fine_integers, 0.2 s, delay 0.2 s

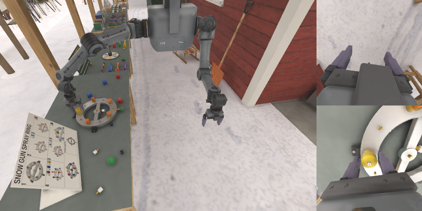R 328 -734 63, 0 0 -100, -29 96 0, 54. L 542 206 48, 0 0 -100, 0 -100 0, 94. Base. Camera 1157 -175 832, -73 4 -69, 8 100 -3
32841,-73395,6265,4543,-31052,-14,5415,54214,20604,4798,-31416,1,-2,9400,0,0,0

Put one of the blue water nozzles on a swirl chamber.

32731,-73445,10810,4518,-31058,-19,5415,54236,20601,4771,-31416,1,-2,9400,-4,1,0
